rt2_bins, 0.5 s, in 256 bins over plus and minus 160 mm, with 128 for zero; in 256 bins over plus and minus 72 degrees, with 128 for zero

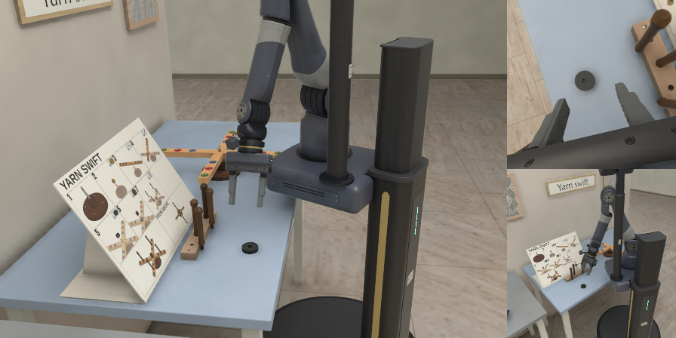R 96 336 115, -16 41 -90, 93 37 0, 61. Base. Camera -588 1196 670, 56 -73 -39, -80 -59 -4

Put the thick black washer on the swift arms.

0 112 139 94 127 127 135 112 128 128 128
